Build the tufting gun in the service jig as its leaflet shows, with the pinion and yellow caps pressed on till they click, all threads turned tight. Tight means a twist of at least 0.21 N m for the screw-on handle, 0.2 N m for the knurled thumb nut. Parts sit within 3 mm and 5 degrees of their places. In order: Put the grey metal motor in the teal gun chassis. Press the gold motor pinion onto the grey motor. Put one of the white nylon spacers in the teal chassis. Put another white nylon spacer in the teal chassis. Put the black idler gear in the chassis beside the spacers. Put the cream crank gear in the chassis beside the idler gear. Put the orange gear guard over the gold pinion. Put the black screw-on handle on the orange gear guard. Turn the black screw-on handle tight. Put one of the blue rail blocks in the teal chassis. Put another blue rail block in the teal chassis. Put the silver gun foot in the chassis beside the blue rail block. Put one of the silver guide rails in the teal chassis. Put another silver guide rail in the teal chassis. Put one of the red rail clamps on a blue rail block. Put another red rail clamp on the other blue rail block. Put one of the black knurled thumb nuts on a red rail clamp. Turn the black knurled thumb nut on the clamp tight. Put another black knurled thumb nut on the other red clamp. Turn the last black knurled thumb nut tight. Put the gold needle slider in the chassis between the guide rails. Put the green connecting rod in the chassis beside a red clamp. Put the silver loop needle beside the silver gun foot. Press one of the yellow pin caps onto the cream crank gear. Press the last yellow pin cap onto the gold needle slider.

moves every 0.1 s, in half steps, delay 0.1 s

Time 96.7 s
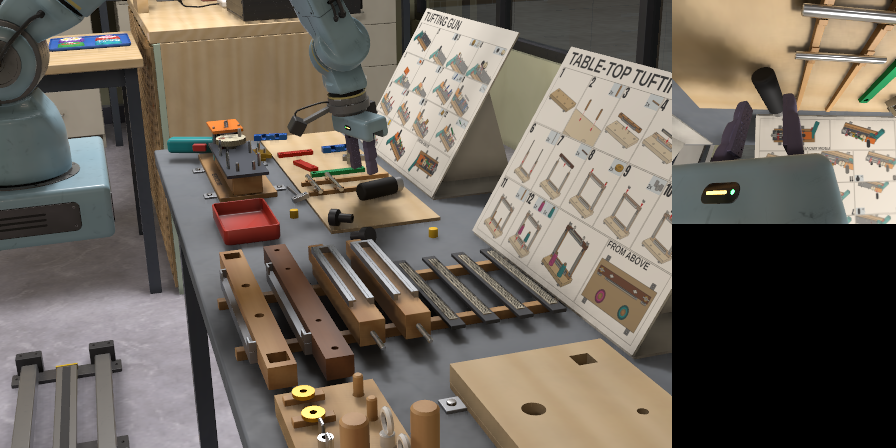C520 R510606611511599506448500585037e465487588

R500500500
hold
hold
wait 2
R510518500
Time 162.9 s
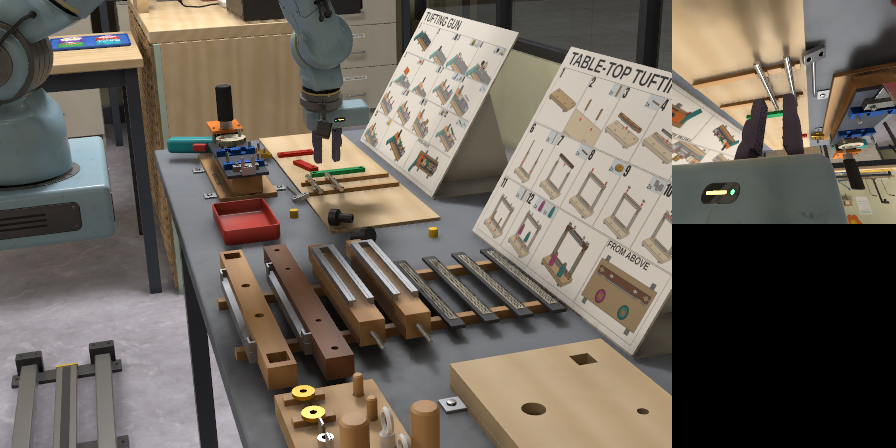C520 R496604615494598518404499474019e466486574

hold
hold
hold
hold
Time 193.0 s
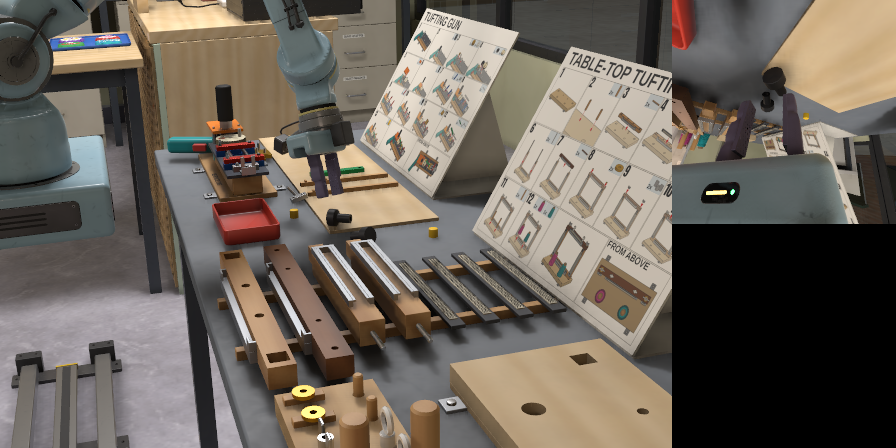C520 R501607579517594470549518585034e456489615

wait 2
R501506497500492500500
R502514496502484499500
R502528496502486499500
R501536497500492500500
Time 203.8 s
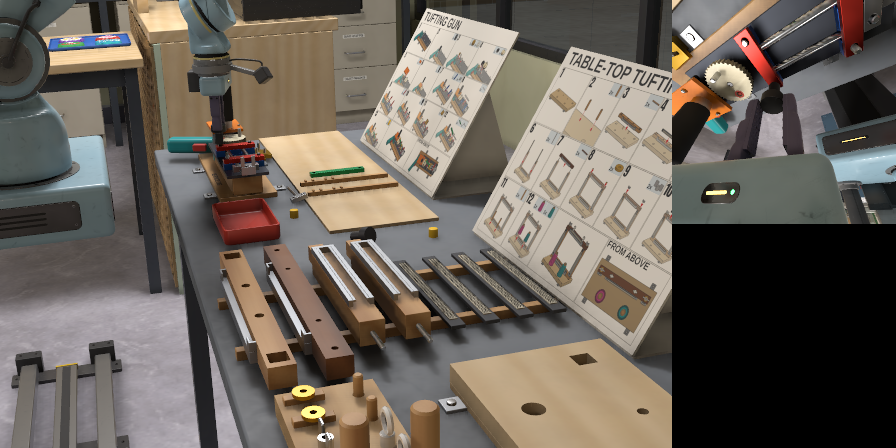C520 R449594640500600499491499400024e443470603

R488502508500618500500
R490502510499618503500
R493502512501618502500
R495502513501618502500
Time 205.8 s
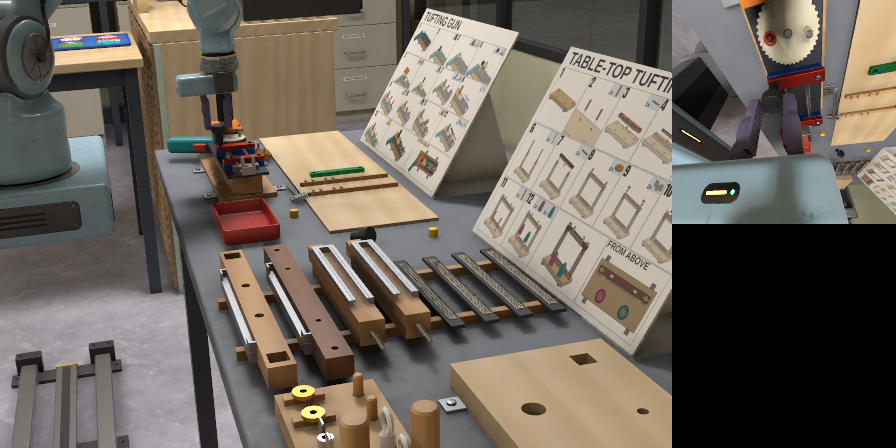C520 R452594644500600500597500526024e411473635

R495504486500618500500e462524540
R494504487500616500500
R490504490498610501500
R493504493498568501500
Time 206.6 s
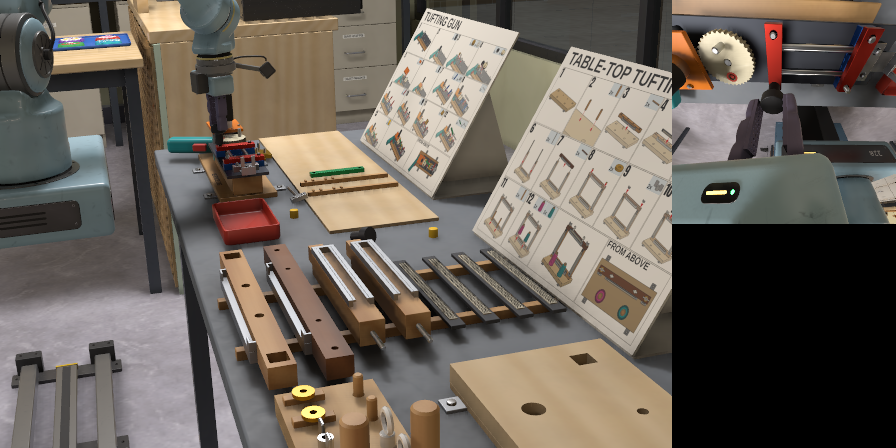C520 R451594641501600499549499413024e399480646

R499504496498500501507
R502504496500490500500
R506500501500448500500
R510500508500404500500
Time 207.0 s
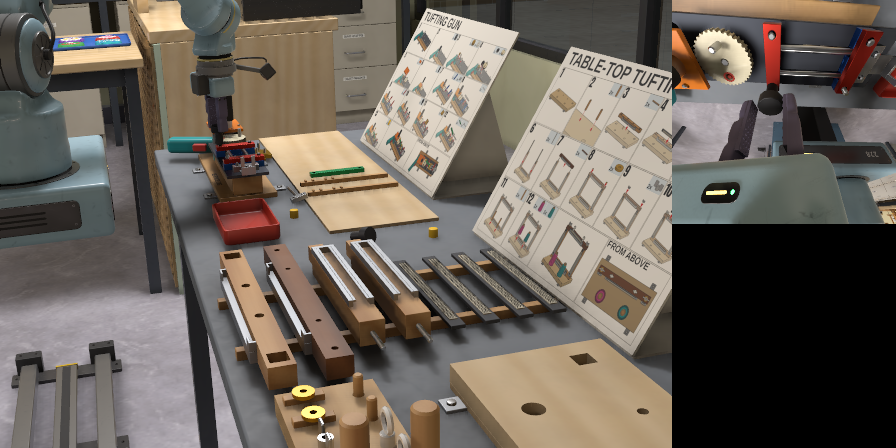C520 R451595640501600499556499417031e400480646

R511500512500386500500
R507498514500382500500
R503498515500382500500
R500500514500380500500
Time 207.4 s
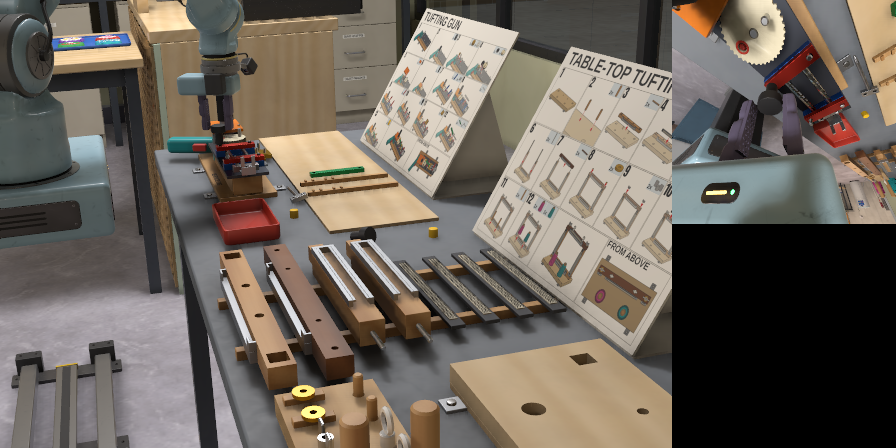C520 R453594643501600500599499488031e408475639

R496500515500384500500
R493500514499384498500
R491500511499382498500
R487500509500382500500
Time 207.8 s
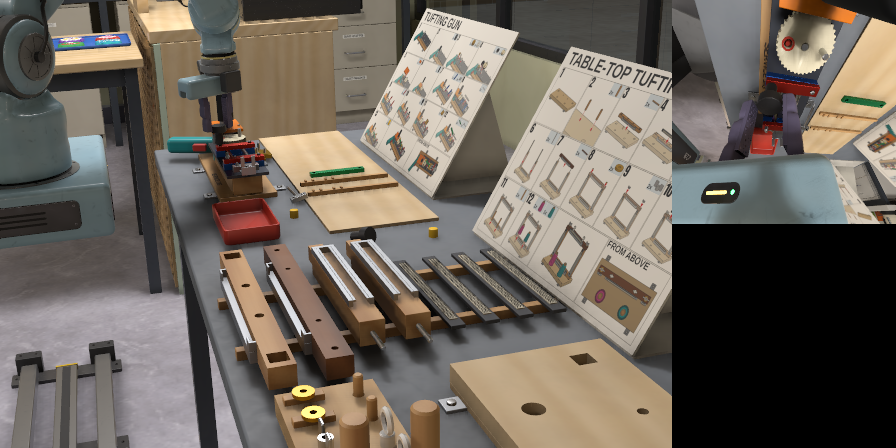C520 R452595646501600501571499570031e416471632

R486498507500382500500
R485500503499384498500
R484500498499382498500
R485500496500382500500
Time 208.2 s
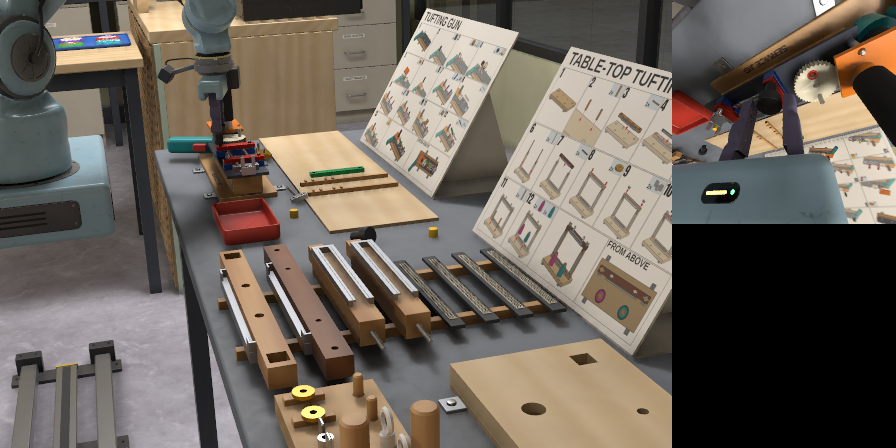C520 R449595647500600501500499600031e421469626

R486500493500382500500
R489500491499382498500
R492500488499384498500
R493500486500384500500
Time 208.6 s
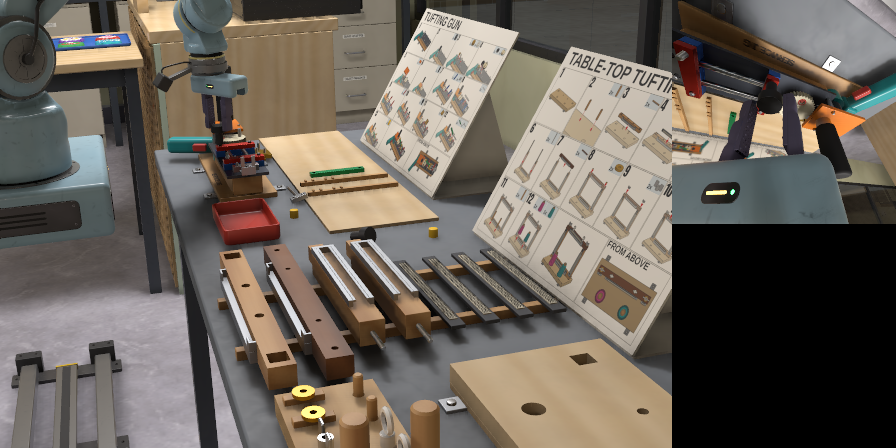C520 R446594645499600501416499554031e427468620

R496500483500382500500
R502500484499382498500
R504500485499384498500
R505500487500390500487
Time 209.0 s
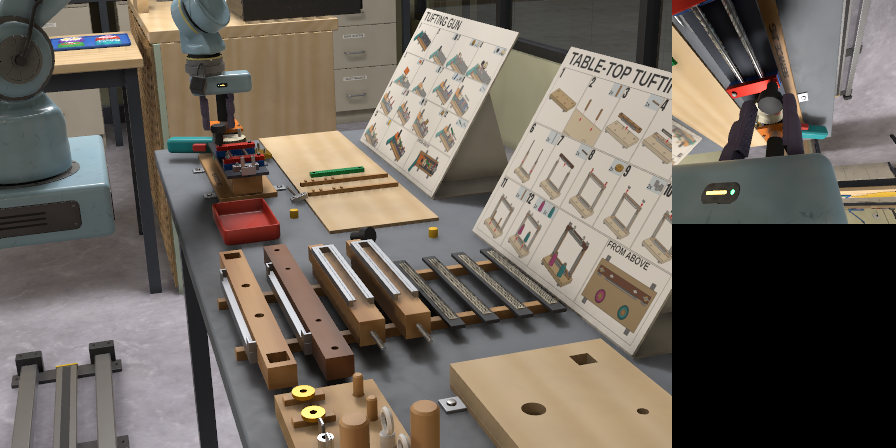C520 R445594642499600500406499467031e433468614

R507500493500432500500
R506500501500484500500
R499502506500548500500
R495502511500596500500
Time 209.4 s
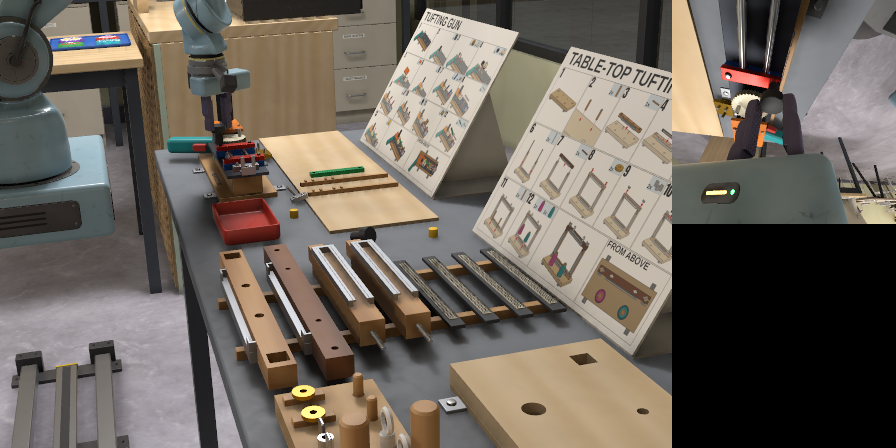C520 R446594641499600499423499436025e437468610

R496502512501618502500
R497502514501622502490
R502502513501620502500
R505502514501620502500
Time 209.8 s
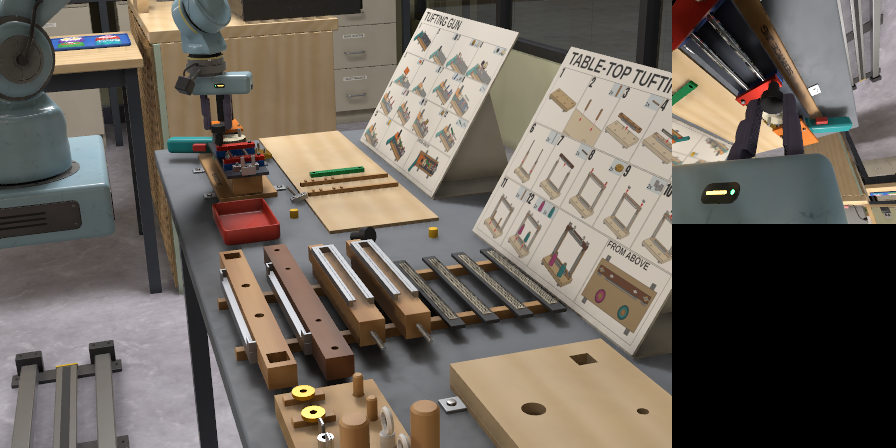C520 R446594644499600500402499517025e431468615

R508502512501618502500
R510502510501620502500
R511502509502620503500
R513502505502618503500
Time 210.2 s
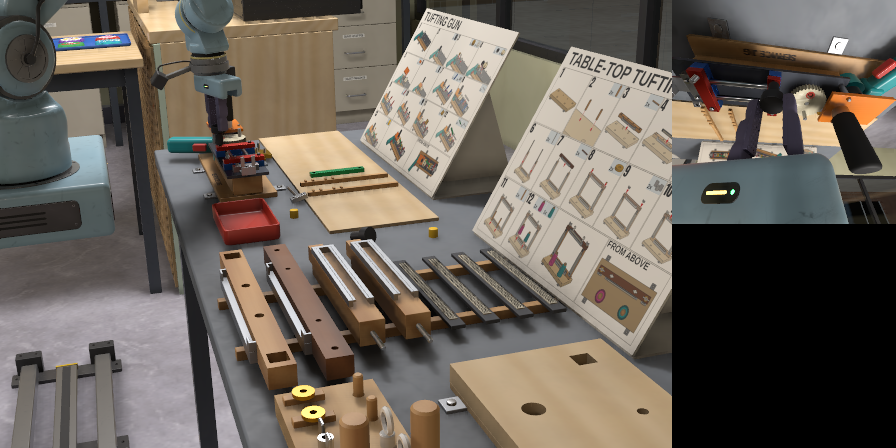C520 R447594646500600500443500582024e425468622

R514502503504618502500
R514502500503620501500
R512502497503618501500
R513502494503618501500
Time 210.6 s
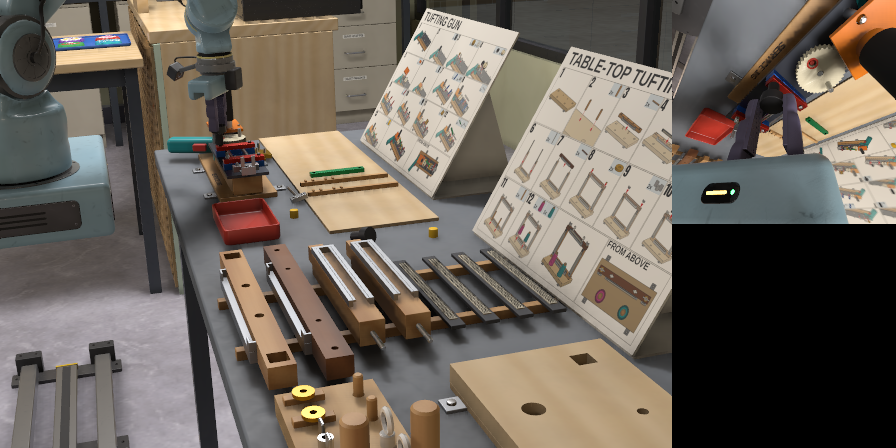C520 R450594646500600500539500592024e420470627

R510502490503620501500
R508502490502620499500
R504502488502620499500
R503502486500620500500e461520539
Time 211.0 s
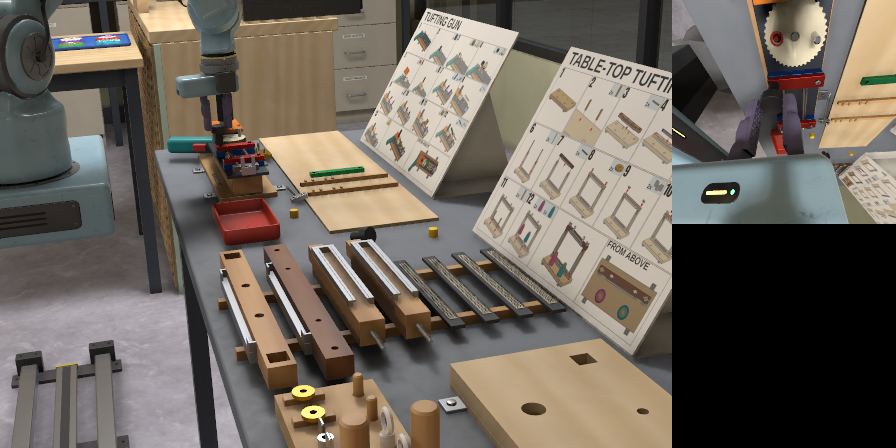C520 R452594644501600500596499527024e414472633

R498504487500620500500e458524541
R497504488500618500500e459526540
R492504488500620500500
R492504491500612500500
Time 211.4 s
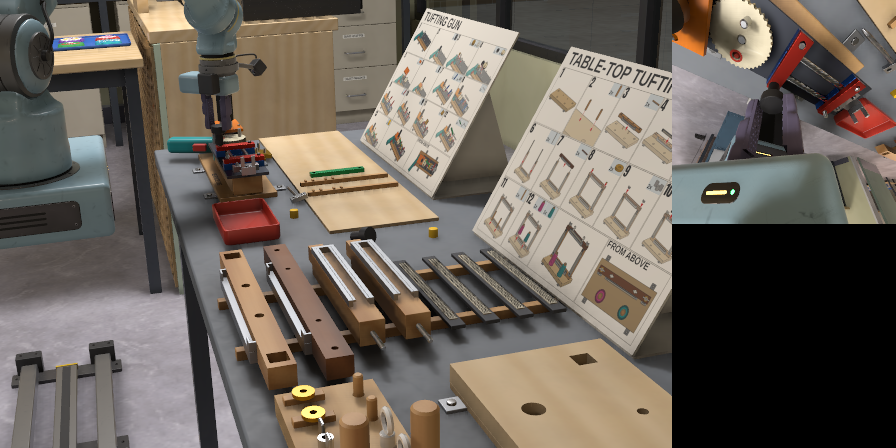C520 R452594642501600499581499442024e405476641

R494504495500570500500
R496504498500526500500
hold
R500504500
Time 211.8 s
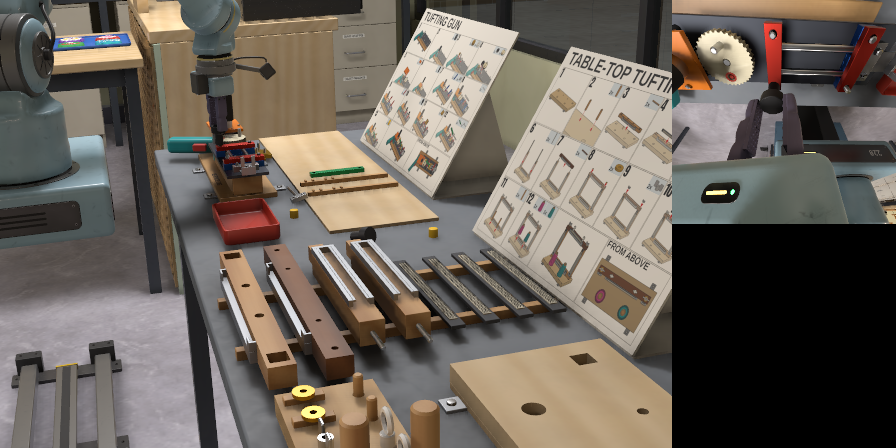C520 R451594641501600499549499413024e399480646

R500504500500498500510
R501504497500498500507
R503502498500492500500
R507500503500450500500
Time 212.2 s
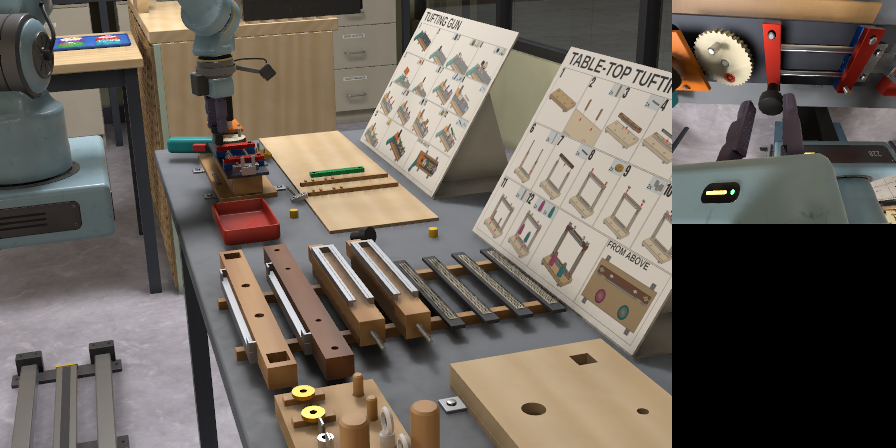C520 R451595640501600499550499414032e399480646

R510498508500406500500
R510498510500386500500
R507500514500382500500
R504500517500382500500
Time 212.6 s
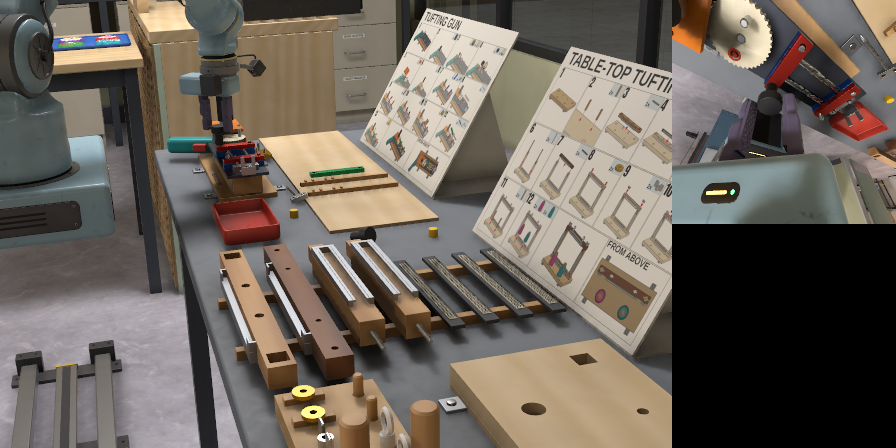C520 R452595642501600499594499466032e406476641

R501498516500380500500
R496498515500382500500
R492500513499382498500
R491500511501384497500
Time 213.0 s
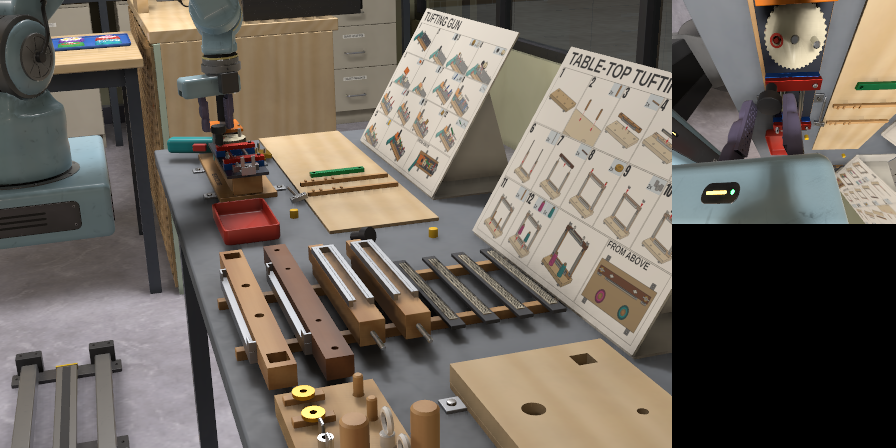C520 R452595645501600500585499553032e414472633

R487500509500382500500
R487500506500382500500
R485500503500382500500
R484500498499382498500
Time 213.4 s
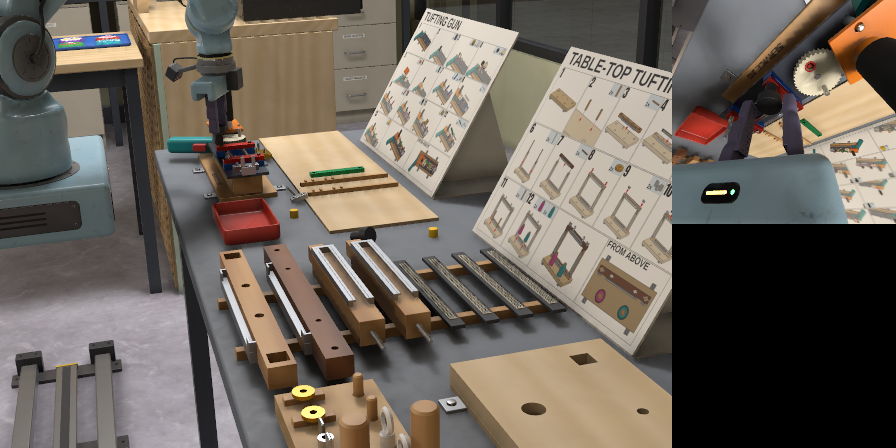C520 R449595647500600501511499599032e420470627

R485500496499384498500
R487500495499384498500
R489500491500384500500
R491500487500382500500
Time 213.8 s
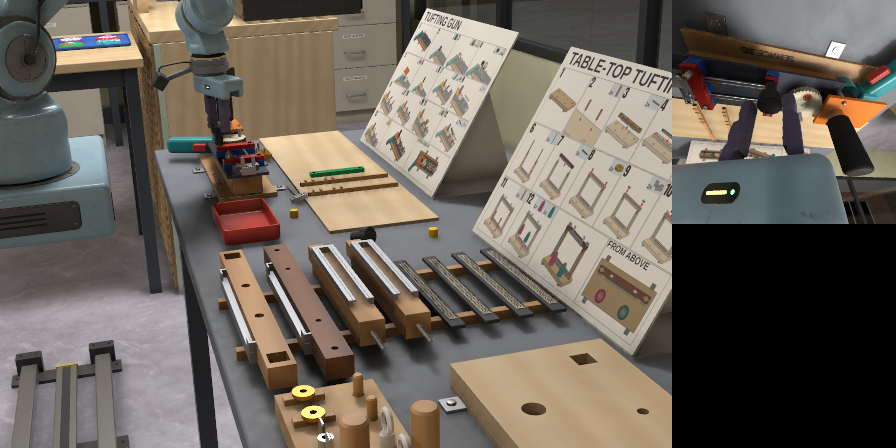C520 R446595646500600501430499571032e426469621

R494500485499380498500
R497500485499382498500
R499500484500382500500
R503500483500382500500
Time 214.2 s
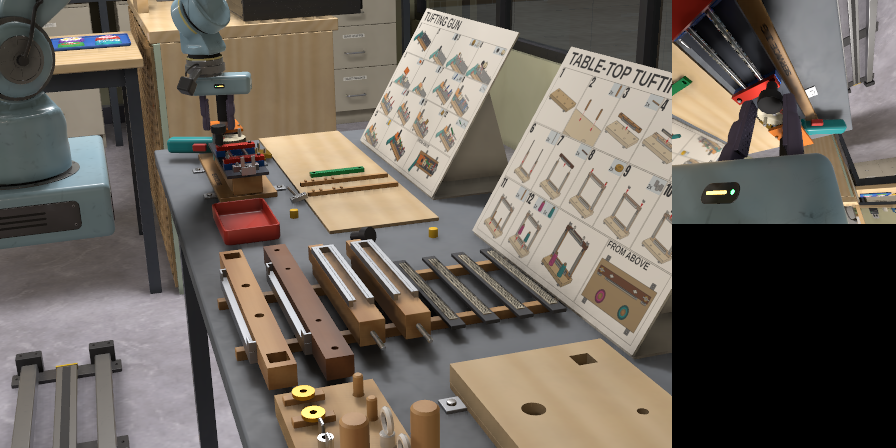C520 R445595643499600500401499488032e431468615

R505500487499392498486
R507500493499432498500
R506500501500484500500
R499500506501548502500
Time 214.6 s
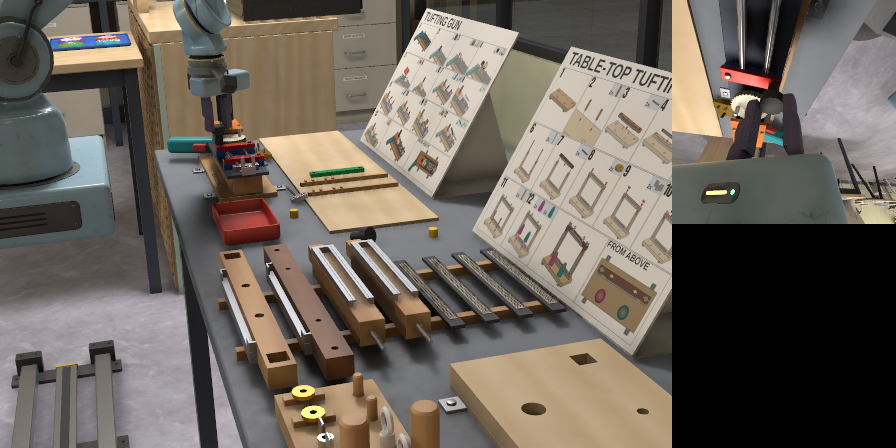C520 R446595641500600499427499432025e437469610

R495500511501596502500
R496500512501618502500
R499502513501620502490
R502502513499618503500
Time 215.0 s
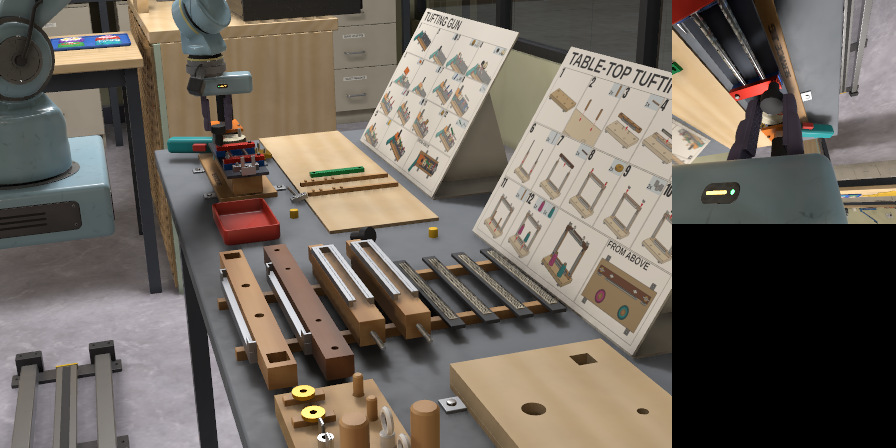C520 R446595643499600500400499495025e433468614

R505502514499620503500
R508502512501618502500
R510502510501618502500
R513502508501618502500
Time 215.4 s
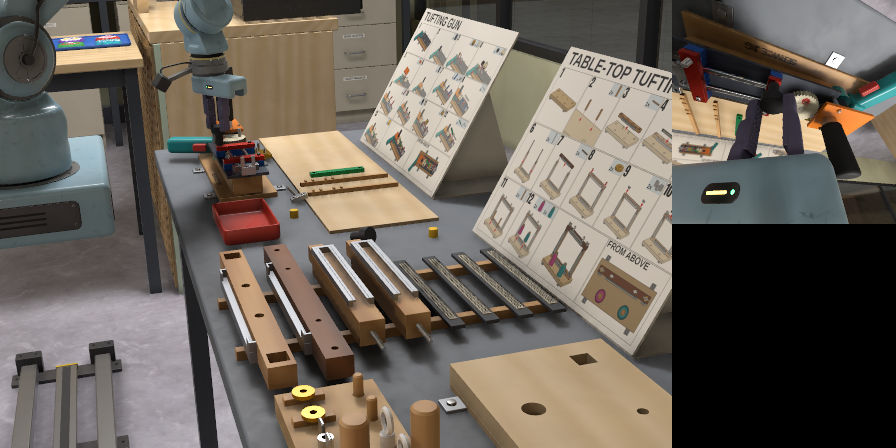C520 R447595646500600500434500575024e427468620

R513502505502618503500
R514502503504616502500
R514502500503618501500
R514502495503618501500
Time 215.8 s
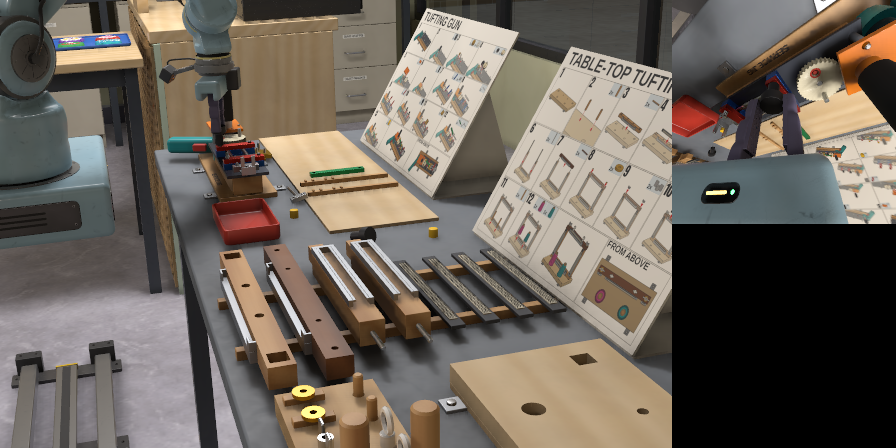C520 R449595646500600500518500598024e421469626

R513502494503618501500
R510502490502618499500
R508502490502618499500
R505502487500618500500e463516538
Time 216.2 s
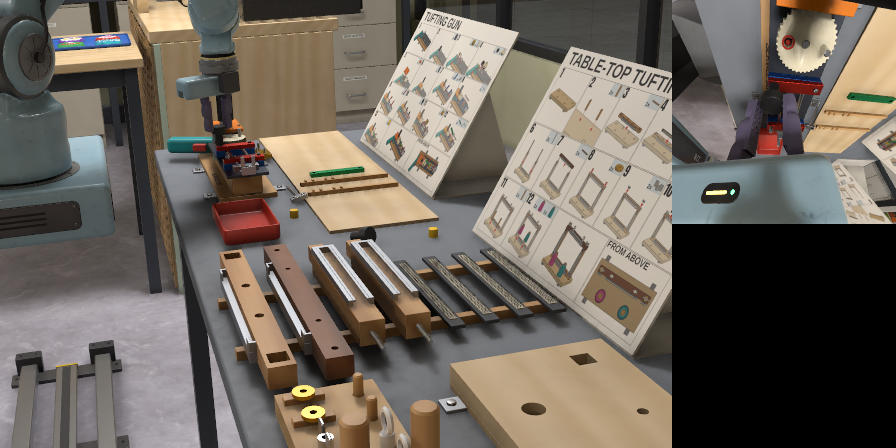C520 R452595645500600500588500547024e416471632

R503502486500618500500
R498502487500618500500
R497504488500618500500
R492504488500616500500
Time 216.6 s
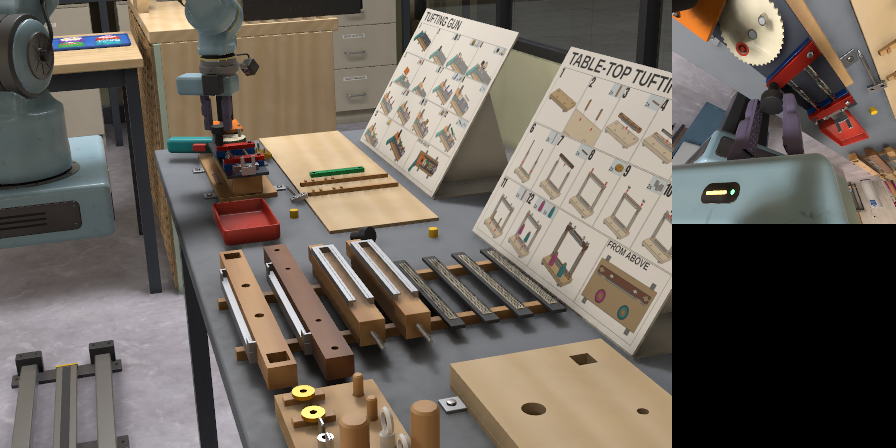C520 R452595642501600500592499460024e407475639

R492504491500610500500
R494504495500570500500
R498504497500524500500
hold
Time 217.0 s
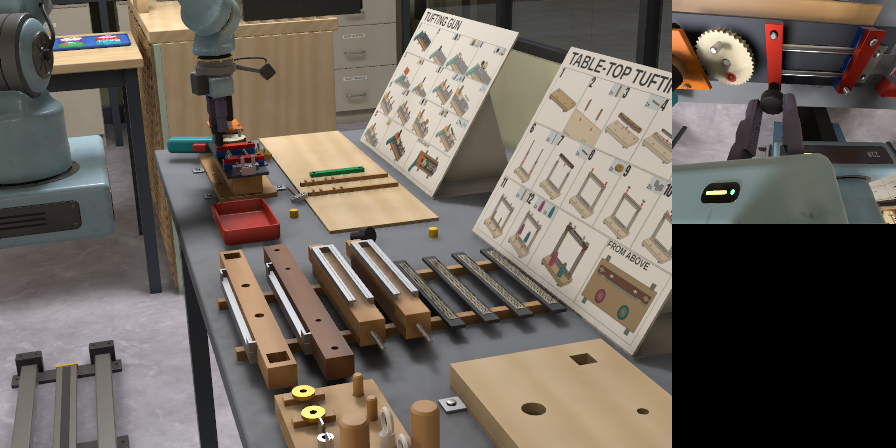C520 R451595641501600499550499413024e399480646

hold
R501504497500498500510
R502504496500490500507
R506502501500450500500
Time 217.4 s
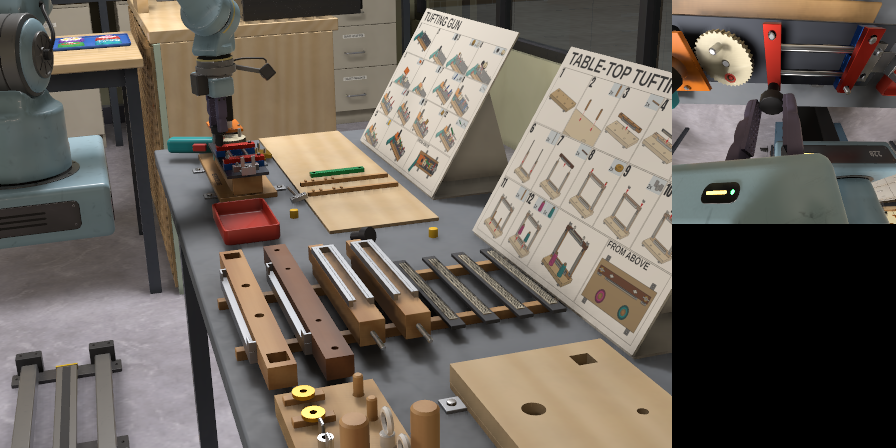C520 R451595640501600499550499414030e399480646

R510498508500406500500
R511500512500386500500
R507500514500380500500
R503498515500380500500
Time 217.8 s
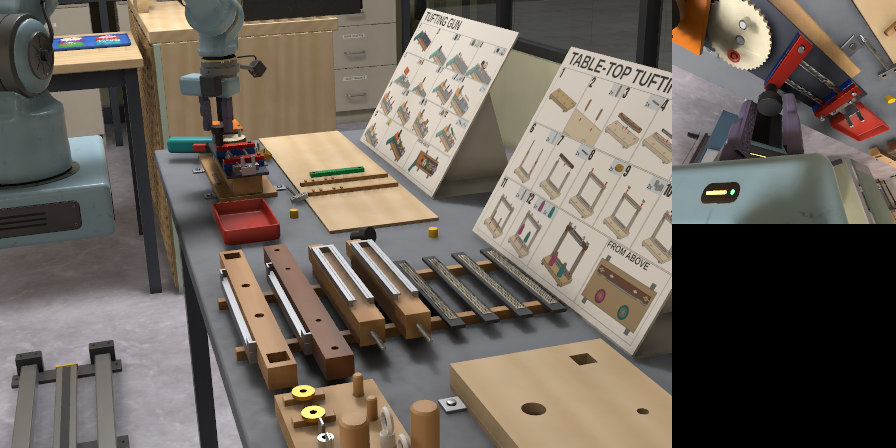C520 R453595642501600500594499466032e406476641

R498498516500382500500
R496500515499382498500
R493500514499380498500
R491500511500382500500
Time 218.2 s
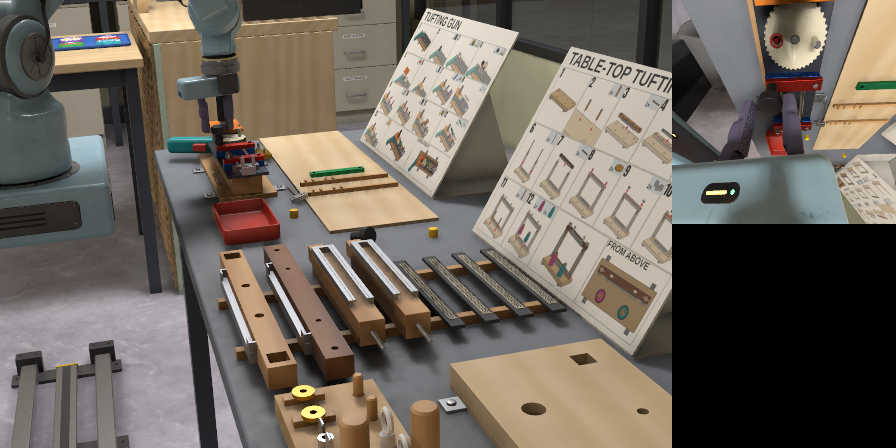C520 R452595645501600500585499553032e414472634

R490500510500384500500
R487500506500384500500
R483500504499382498500
R484500498499382498500
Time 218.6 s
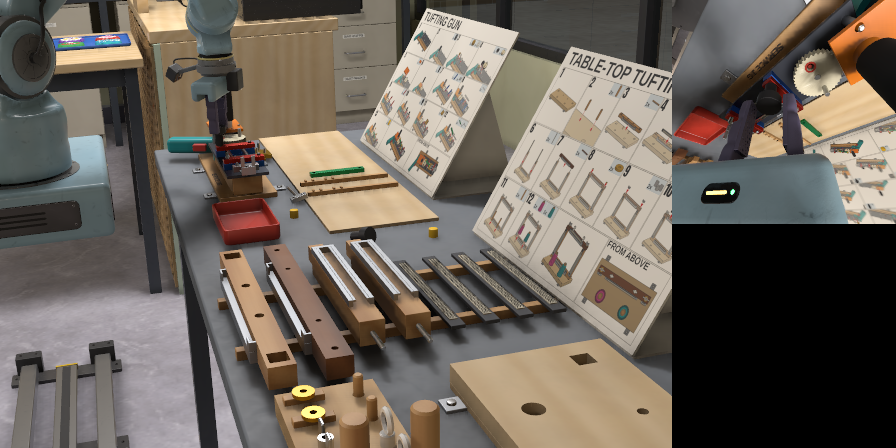C520 R449595647500600501511499599032e421470627

R485500496500384500500
R487500492500382500500
R488500489499382498500
R489500488499382498500
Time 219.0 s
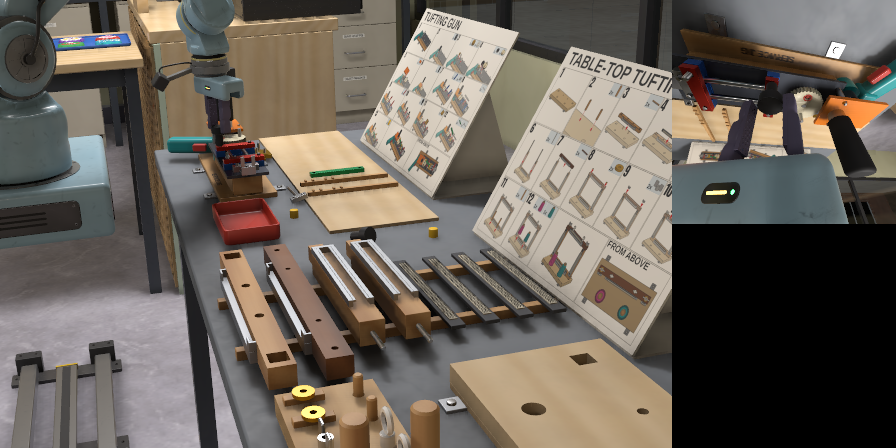C520 R446595646499600501429499571032e426469621

R493500486500384500500
R499500484500382500500
R502500484499384498500
R504500485499384498500
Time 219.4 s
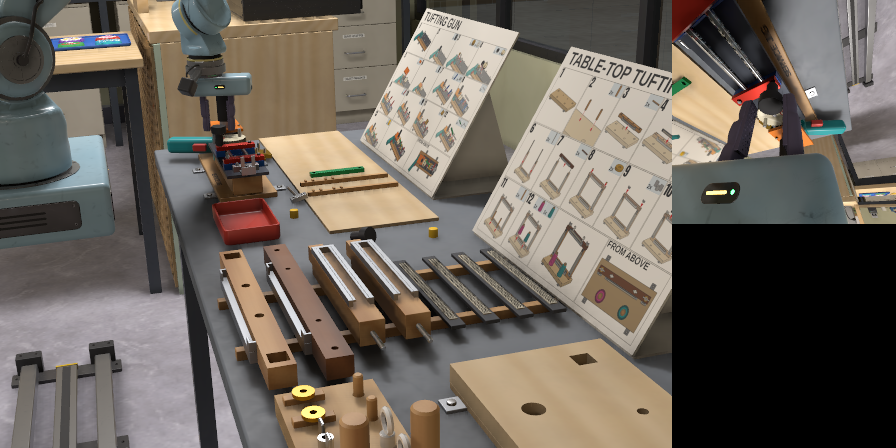C520 R445595643499600500401499488032e432468615

R505500487500392500486
R507500493500432500500
R504500502500484500500
R497500507500546500500
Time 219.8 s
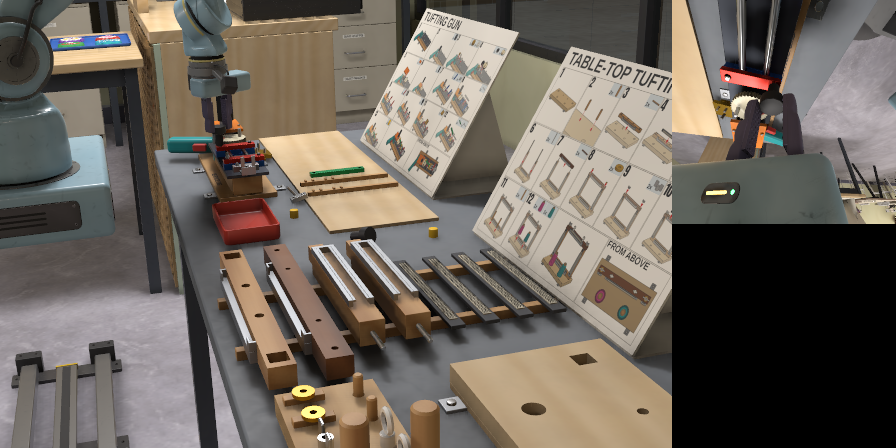C520 R447595641499600499427499432025e437469610

R493500512501596502500
R496500515501618502500
R498500516501622502490
R501500516501622502500
